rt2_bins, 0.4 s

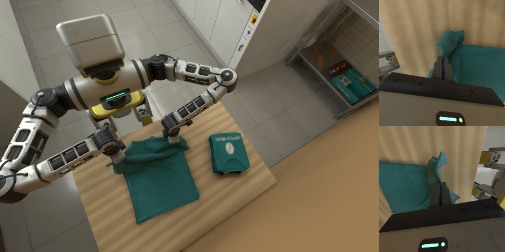R 291 -93 945, 1 0 -100, -98 -20 -1, 3. L 304 176 879, 0 14 -99, 95 -30 -4, 3. Base. Camera 573 -14 1768, -30 30 -91, 48 87 12

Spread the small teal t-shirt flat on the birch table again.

0 126 111 125 127 129 133 244 124 107 110 122 128 123 245 128 128 128
